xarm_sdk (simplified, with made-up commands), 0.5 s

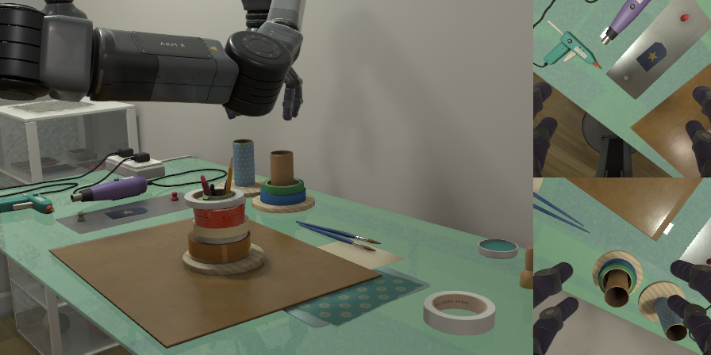R 679 -449 234, 0 0 -100, 17 99 0, 107, tips 22 -63 176, 22 63 176, -22 64 176, -22 -63 176. L 616 -32 297, 0 0 -100, 0 -100 0, 151, tips 22 88 176, 22 -88 176, -22 -88 176, -22 88 176. Camera -786 -732 457, 95 18 -24, 18 -98 -3
right.set_servo_cartesian([679.0, -448.8, 233.7, 179.8, 0.0, 170.1])
right.set_gripper_position(603)
right.move_thumb(22.5, -63.4, 176.1)
right.move_index(22.1, 63.1, 176.0)
right.move_middle(-22.1, 63.6, 176.1)
right.move_ring(-22.1, -63.1, 175.9)
left.set_servo_cartesian([616.4, -31.9, 297.1, 180.0, -0.1, 0.1])
left.set_gripper_position(850)
left.move_thumb(22.1, 87.6, 175.9)
left.move_index(22.1, -87.6, 175.9)
left.move_middle(-22.1, -87.6, 175.9)
left.move_ring(-22.1, 87.7, 175.9)

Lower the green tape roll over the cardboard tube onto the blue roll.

finish()
